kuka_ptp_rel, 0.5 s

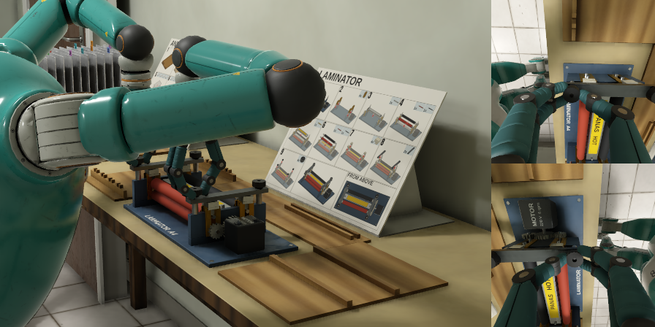R joints 116 66 -64 136 106 -93 -84, 345 -119 912, 0 0 -100, -100 -1 0, 13, tips 0 -16 145, 12 14 146, -12 15 146. L joints 143 76 -97 138 -69 75 84, 347 149 913, 0 0 -100, 100 -4 0, 14, tips 0 16 145, 12 -16 146, -12 -14 146. Torso joints 364. Base. Camera -274 -1378 1308, 48 84 -24, 87 -50 0

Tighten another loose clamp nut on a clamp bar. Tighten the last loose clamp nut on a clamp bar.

R: PTP_REL {A1 3.86, A2 1.16, A3 -4.73, A4 0.35, A5 0.67, A6 2.98, A7 55.70}
R: GRIP(0.0)
R: SET_thumb({thumb_x 0.0, thumb_y 1.1, thumb_z 0.0})
R: SET_index({index_x 0.0, index_y -1.0, index_z 0.0})
R: SET_middle({middle_x 0.0, middle_y -1.1, middle_z 0.0})
L: PTP_REL {A1 -5.57, A2 -0.01, A3 6.63, A4 0.02, A5 -0.94, A6 2.95, A7 -54.95}
L: GRIP(0.0)
L: SET_thumb({thumb_x 0.0, thumb_y -3.8, thumb_z -1.7})
L: SET_index({index_x 0.0, index_y 1.4, index_z -1.6})
L: SET_middle({middle_x 0.0, middle_y 3.3, middle_z -0.9})
